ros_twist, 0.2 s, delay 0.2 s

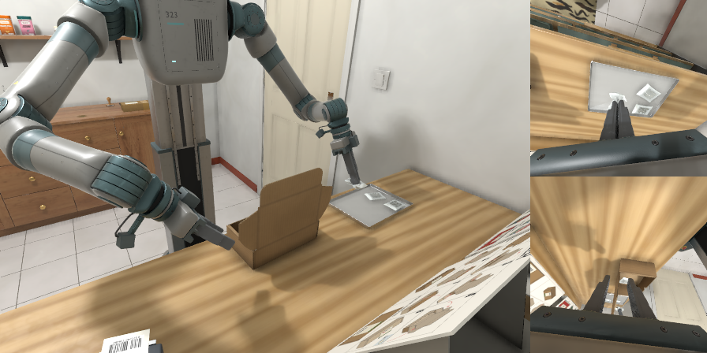R 626 -160 153, -4 67 -74, -100 -6 0, 40. L 527 409 101, 40 16 -90, -39 92 0, 2. Base. Camera 1107 -373 567, -74 50 -45, 55 83 2

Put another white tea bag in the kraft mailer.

right_twist: {linear: {x: 0.000, y: 0.000, z: 0.000}, angular: {x: 0.00, y: 0.00, z: 0.00}}
right_gripper: {position: 0.040}
left_twist: {linear: {x: 0.006, y: -0.117, z: 0.058}, angular: {x: 0.00, y: 0.00, z: -0.08}}
left_gripper: {position: 0.003}
cmd_vel: {linear: {x: 0.000, y: 0.000}, angular: {z: 0.00}}
